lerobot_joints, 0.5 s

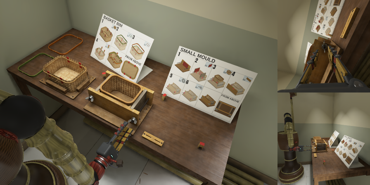R joints 40 58 39 71 -73 -87 -100, 674 -188 55, 83 55 0, 20 -30 -93, 34. Torso joints 288. Base. Camera 465 -627 869, 34 57 -75, 89 -45 6
{"j1.pos": 39.6, "j2.pos": 58.2, "j3.pos": 38.6, "j4.pos": 71.5, "j5.pos": -73.3, "j6.pos": -87.0, "j7.pos": -100.0, "grip.pos": 26, "t1.pos": 288.1, "forward.pos": 0.0, "left.pos": 0.0, "turn_left.pos": 0.0}

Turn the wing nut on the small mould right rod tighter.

{"j1.pos": 39.4, "j2.pos": 58.3, "j3.pos": 38.9, "j4.pos": 70.3, "j5.pos": -72.9, "j6.pos": -86.5, "j7.pos": -105.3, "grip.pos": 26, "t1.pos": 288.1, "forward.pos": 0.0, "left.pos": 0.1, "turn_left.pos": 0.0}
